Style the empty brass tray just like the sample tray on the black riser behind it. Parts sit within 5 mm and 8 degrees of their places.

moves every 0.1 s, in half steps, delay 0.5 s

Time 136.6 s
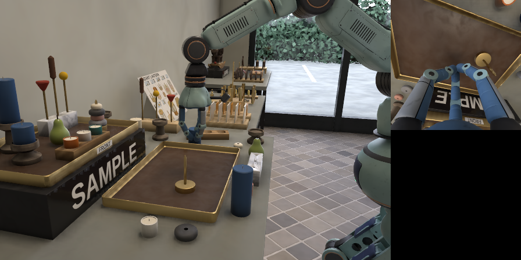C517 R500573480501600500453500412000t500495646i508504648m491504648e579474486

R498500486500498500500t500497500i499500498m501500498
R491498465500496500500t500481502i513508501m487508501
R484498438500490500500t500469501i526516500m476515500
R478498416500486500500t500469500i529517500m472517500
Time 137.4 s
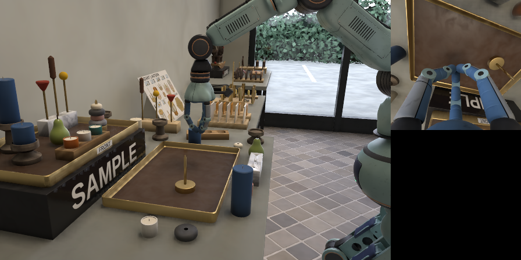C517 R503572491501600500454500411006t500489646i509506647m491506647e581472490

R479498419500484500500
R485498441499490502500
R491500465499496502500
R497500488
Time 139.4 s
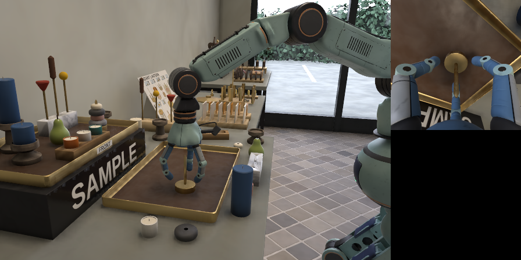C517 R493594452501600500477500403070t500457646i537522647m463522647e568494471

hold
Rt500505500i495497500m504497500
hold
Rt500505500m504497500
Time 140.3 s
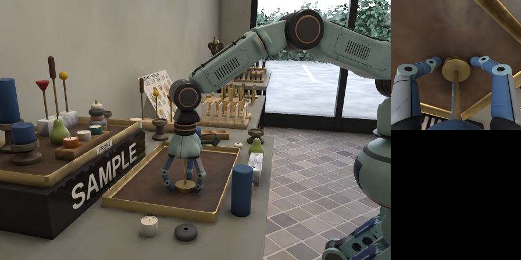C517 R493600453501600500477500403063t500461647i534520647m466520647e567497470

Rt500512496i482490493m517490494
Rt500520492i473484487m527485488
Rt500521491i472484485m529484486
Ri472484486
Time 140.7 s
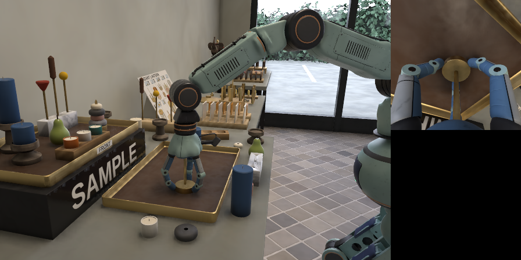C517 R493600453501600500477500403053t500466647i530517647m469518647e567497470

hold
Rt500520492m528485487
hold
R499496502
R500480504
R502460514500498500500
R512454542500492500500
R519458570500486500500
R524470589500480500500
R525482596500476500500
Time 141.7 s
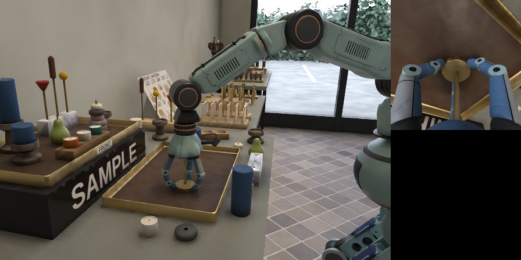C517 R493600453501600500477500403050t500468646i528516646m470517646e567497471

R525490596500472500500
R524490594500472500500
R525490596502472501500
R527490597502474501500
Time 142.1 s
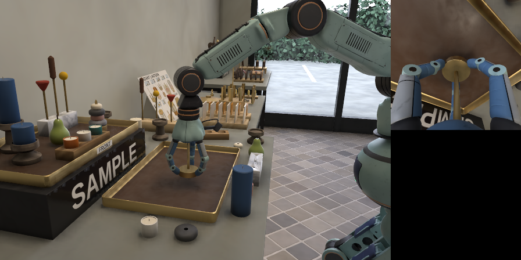C517 R495591463500600500485500401050t500468646i528516646m470517646e570489475

R527490597500474500500
R525492596500476500500
R523502591500482500500
R521514581500486500500
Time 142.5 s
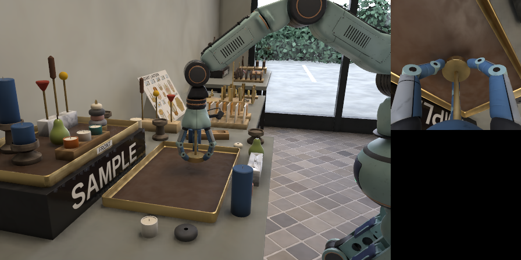C517 R501590485500600500505500400050t500468646i528516646m470517646e574481486

R514526552i472486486
R507530523
R502520505
R500506500
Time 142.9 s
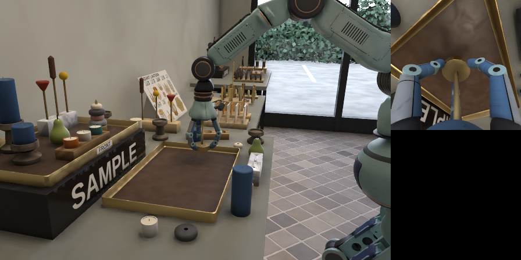C517 R506588506500600499524500403050t500468646i528516646m470517646e578477497

R500498500
hold
hold
hold
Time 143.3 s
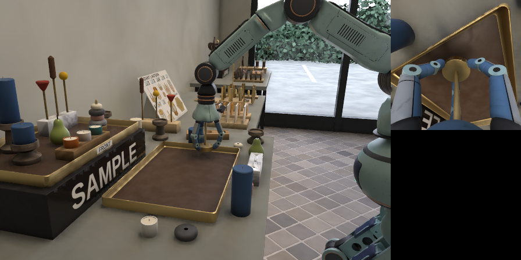C517 R509594515500600499528499404050t500468646i528517646m470517646e578479503

hold
R499512497
R495526496497498501500
R497526497
R498518499
R500508500
hold
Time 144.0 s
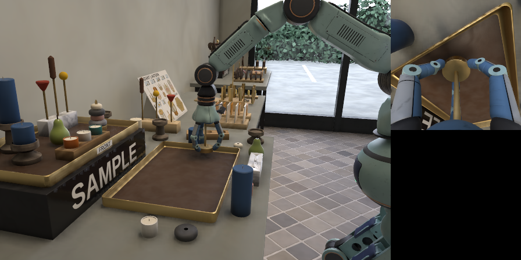C517 R509594515500600499528500404050t500468646i528517646m470517646e577480503

hold
R500502500t500510497i485492495m515492495
Rt500499500i499500500m501500500
Rt500498500i502501500m498501500
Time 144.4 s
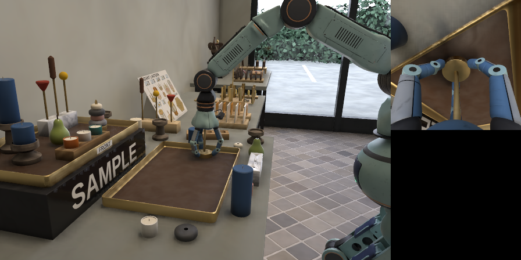C517 R508600515500600498529499404050t500468646i528517646m470517646e575483503

Rt500496500i504502500m497502500
Rt500493500i507503500m495503500
Rt500493501i506503500m495503500
Ri504502500m498502500
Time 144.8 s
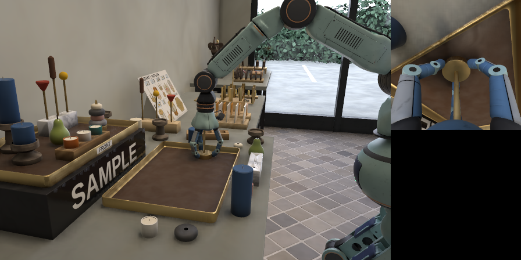C517 R508600515499600498529499404051t500468646i528517646m470517647e575483503

hold
Rm501500500
hold
hold
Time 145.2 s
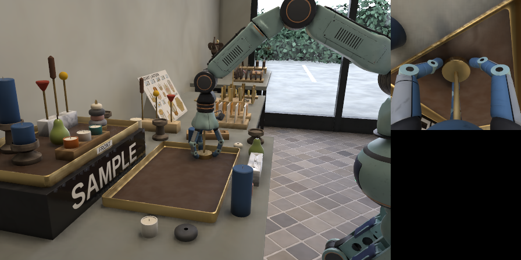C517 R508600515499600498529499404062t500462646i533520647m465520647e575483503

R500474500t500488500i510506500m490506500
R500446500t500485500i513507500m487507500
R500418500
R502402501
R501394507
R503398523500502500500
